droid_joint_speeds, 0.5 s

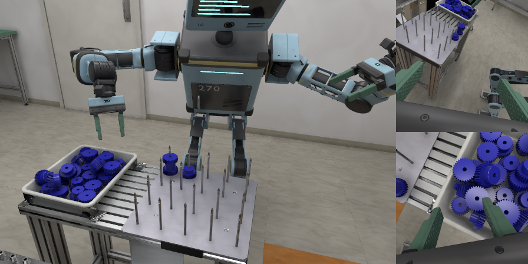R joints 117 79 -72 121 -98 67 17, 536 -348 127, 44 22 -87, 44 -90 0, 59. L joints 88 61 -6 94 -53 102 -40, 491 357 307, 6 -87 -50, -99 -12 8, 110. Torso joints 185. Base. Camera 1338 -5 555, -89 -7 -44, -9 100 3

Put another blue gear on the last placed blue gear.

[-0.10, 0.20, 0.06, -0.40, 0.46, -0.07, -0.94, 0.46, 0.00, 0.00, 0.00, 0.00, 0.00, 0.00, 0.00, 0.00, 0.000, 0.000, 0.000, 0.000]
